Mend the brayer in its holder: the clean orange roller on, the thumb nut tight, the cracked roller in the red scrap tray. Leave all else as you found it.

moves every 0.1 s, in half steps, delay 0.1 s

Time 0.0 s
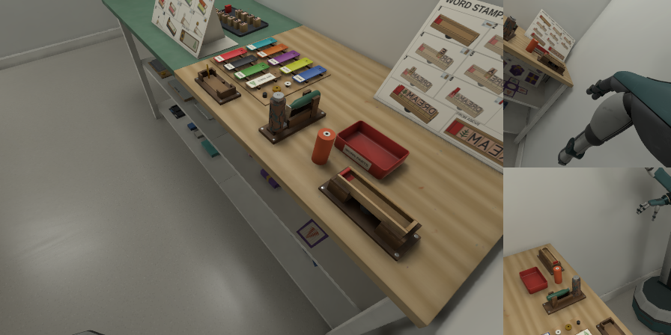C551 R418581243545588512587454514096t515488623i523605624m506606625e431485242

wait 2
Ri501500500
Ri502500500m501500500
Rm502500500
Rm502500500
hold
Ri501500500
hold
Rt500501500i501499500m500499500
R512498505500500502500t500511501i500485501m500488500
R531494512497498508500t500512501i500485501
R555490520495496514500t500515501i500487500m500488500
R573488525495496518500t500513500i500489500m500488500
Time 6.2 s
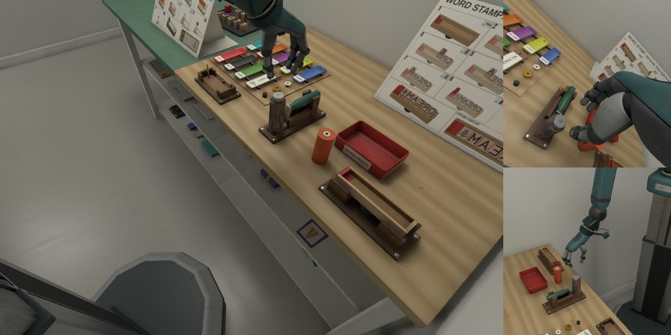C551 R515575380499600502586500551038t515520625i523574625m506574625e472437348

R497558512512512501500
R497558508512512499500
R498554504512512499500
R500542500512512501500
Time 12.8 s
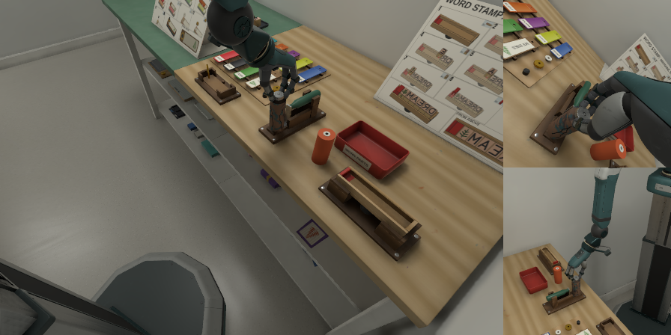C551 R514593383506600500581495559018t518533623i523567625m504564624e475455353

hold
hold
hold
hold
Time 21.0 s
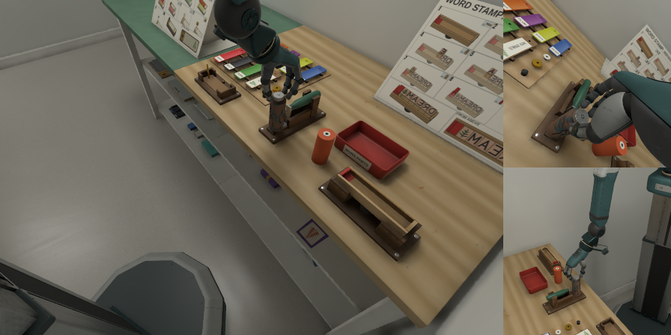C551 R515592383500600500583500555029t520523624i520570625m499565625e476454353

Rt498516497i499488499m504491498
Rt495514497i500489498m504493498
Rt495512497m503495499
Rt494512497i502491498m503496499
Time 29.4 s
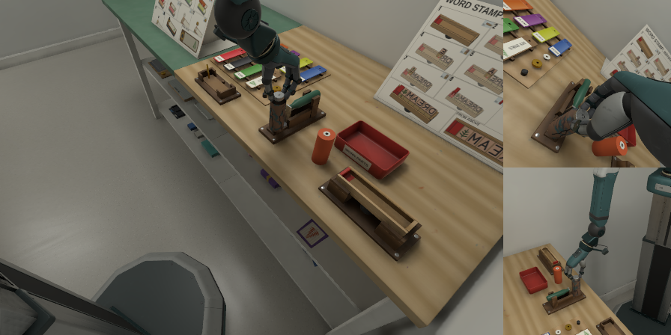C551 R515592383500600500583500555019t519529624i519565625m503561625e476454353

Rt494515496i504489498m505496498
Rt495516496m505495497
Ri501489497
Rt499517496i500490497m501494497
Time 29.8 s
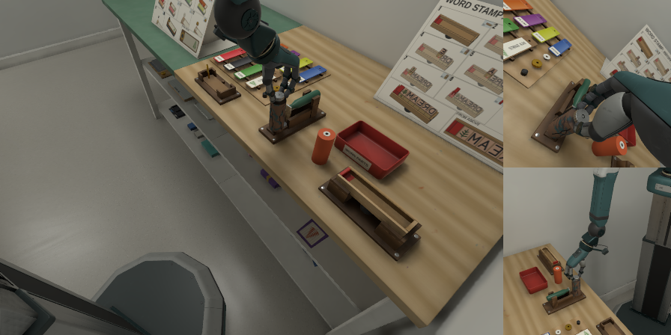C551 R515592383500600500583500555020t512528624i526562626m509565626e476454353

Rt497500500i503499500m501502500
Rt497497500i505502500m501504500
Rt498496500i504504500m500505500
Rt502496500i500505500m497502500
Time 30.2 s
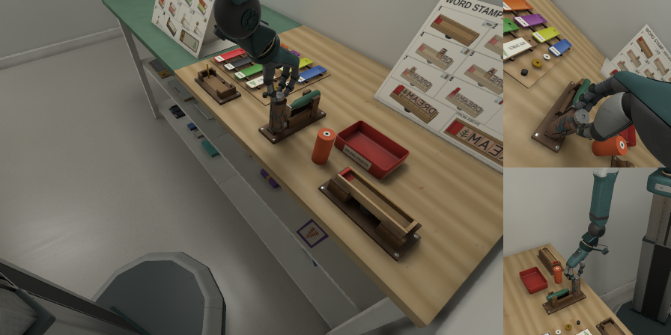C551 R515592383500600500583500555021t507528624i530560625m512568626e476454353

Rt508496500i494507500m492499500
Rt514498500i489507500m488495500
Rt513500500i489505500m489494500
Rt508504499i492500500m495493499
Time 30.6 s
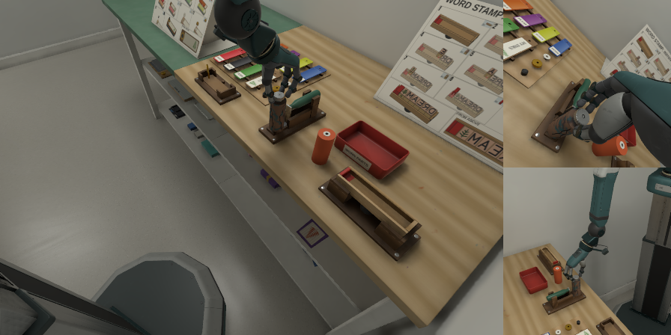C551 R515592383500600500583500555030t513523624i526568625m505568626e476454353

Rt502511498i496494499m501492498
Rt499517496i499489498m504490497
Rt495514497i500489498m504493498
Ri501491498
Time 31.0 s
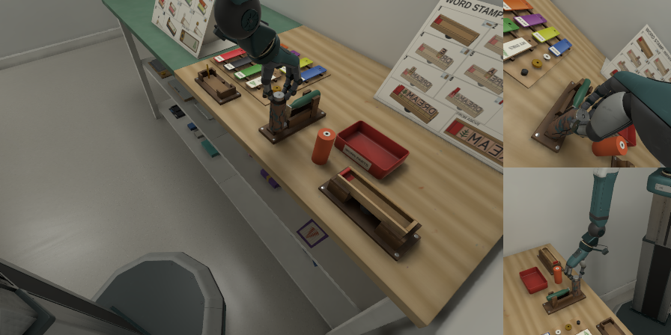C551 R515592383500600500583500555019t521529624i518566625m501561625e476454353

Rt494512497i502491498m503496498
Rt495513496i503491498m503496498
Rt495514496i503491498m504496498
Rt495515496i503490498m504495498
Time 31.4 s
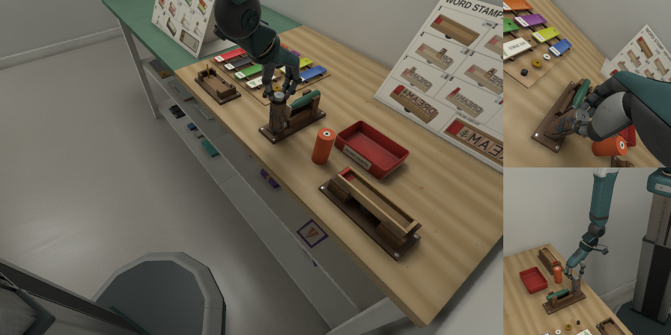C551 R515592383500600500583500555020t517529624i520564625m504562625e476454353

Rt496516496i503490498m504495497
Rt497516496i502490498m504495497
Rt498517496i501490497
Rt497501500i503499500m502501500
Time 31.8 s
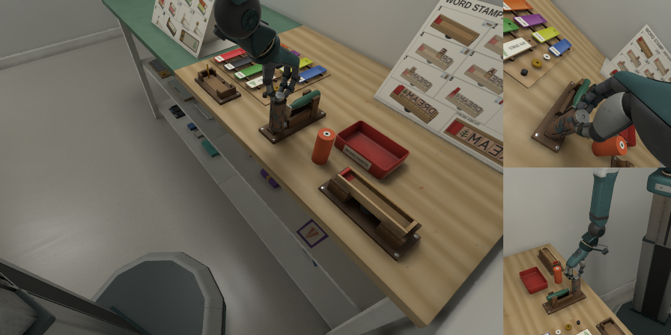C551 R515592383500600500583500555019t509529624i527560625m511566625e476454353

Rt498498500i504502500m501503500
Rt498496501i504504501m500505500
Rt500496500i502505500m498503499
Rt506496500i496506500m493500500
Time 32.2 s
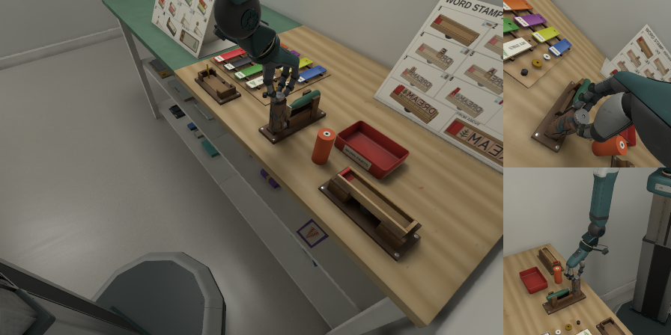C551 R515592383500600500583500555022t506528624i531561625m513569625e476454353

Rt512497500i491507500m489496500
Rt514499500i488506500m488494500
Rt510502500i491503500m493494500
Rt504508498i495497499m499493499
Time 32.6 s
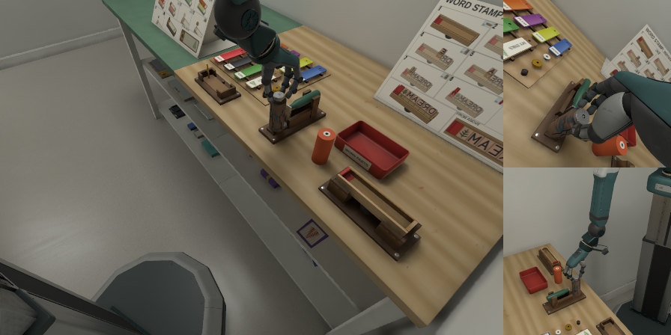C551 R515592383500600500583500555029t518524624i522569625m500566625e476454353

Rt500515497i498491499m503491498
Rt498517496i499488498m504490497
Rt495512497i500490498m503494498
Rt495512497i501491498m503495498
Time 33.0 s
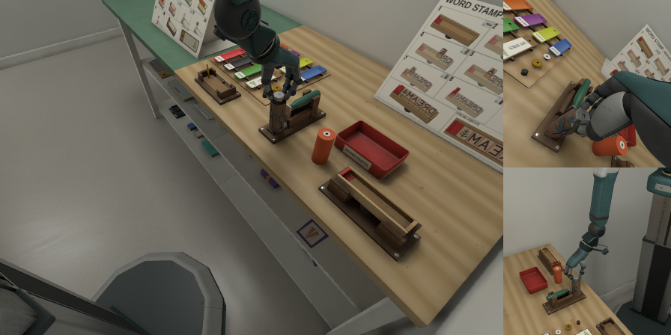C551 R515592383500600500583500555019t521529624i518566625m501561625e476454353

Rt494513497i502491498m503496498
Rt494514496i503490498m504496498
Rt494515496i504490498m504496498
Rt495516496i503489498m505496498
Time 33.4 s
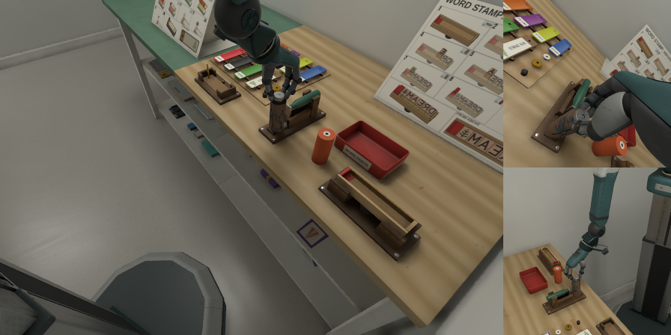C551 R515592383500600500583500555020t517528624i521565625m504562625e476454353

Rt495516496i502489497m504495497
Rt497517496i501489497m503495497
hold
Rt497500500i503500500m501502500
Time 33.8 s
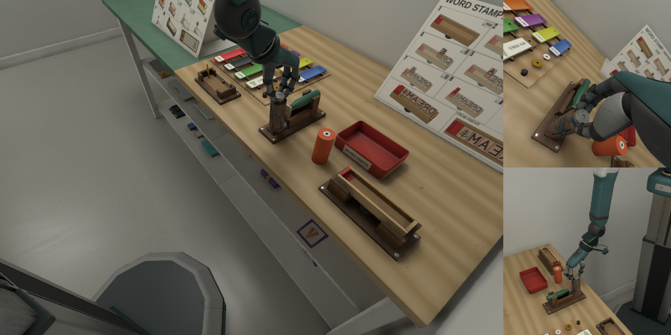C551 R515592383500600500583500555018t508529624i527559625m512566625e476454353

Rt498496500i505504501m501504500
Ri504505501m500504500
Rt504496500i500506500m496502500
Rt510496500i493507500m490498500
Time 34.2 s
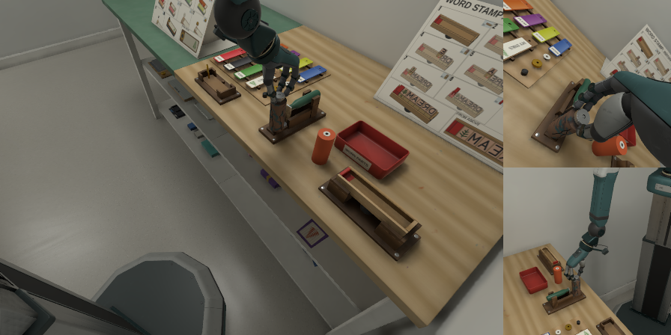C551 R515592383500600500583500555024t506527624i532562626m513569625e476454353

Rt514498500i488507500m488494500
Rt512500500i489504500m490493500
Rt506505499i493499499m496493499
Rt501512498i497492499m501492498
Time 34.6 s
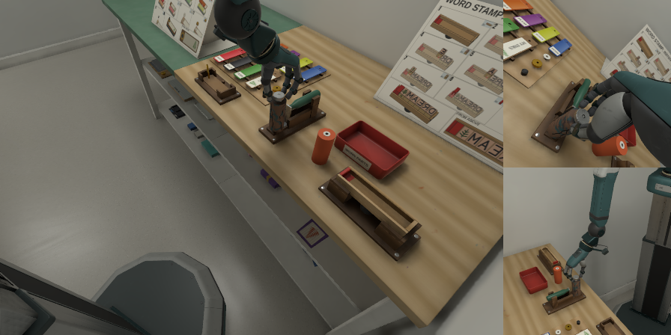C551 R515592383500600500583500555028t520524624i520570625m499564626e476454353

Rt498517496i499489498m504491497
Rt495513497i500490498m504494498
Rt495512497i501491498
Rt494512497i502491498m503496499
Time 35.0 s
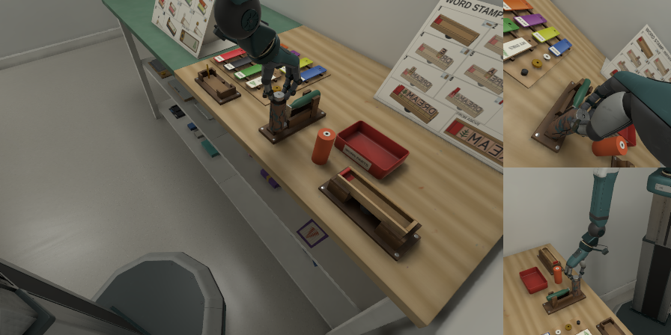C551 R515592383500600500583500555019t520529624i518565625m502561625e476454353

Rt495513496i503491498m503496498
Rt495514496i503490498m504496498
Rt495515496i503490498m505496497
Rt496516496i503490497m505495497
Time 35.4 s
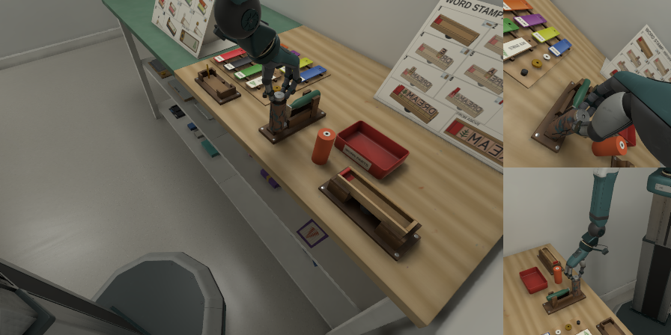C551 R515592383500600500583500555020t515529624i523563625m506564626e476454353

Rt497517496i502489497
Rt499517496m501494498
Rt497500500i503499500m501501500
Rt497497500i504503501m501504500
